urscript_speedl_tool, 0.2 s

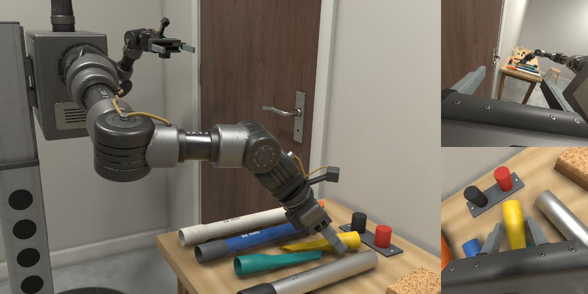R 242 438 799, 65 76 6, 9 0 -100, 48. L -150 107 1541, 57 10 -81, -82 -1 -58, 110. Camera 463, 0 29 96, 100 -1 0

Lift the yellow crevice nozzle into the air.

speedl(in_tool([-0.017, -0.002, 0.017, 0.00, 0.00, 0.00]), a=5) # right
rq_move(143) # right
speedl(in_tool([0.000, 0.000, 0.000, 0.00, 0.00, 0.00]), a=5) # left
rq_move(0) # left
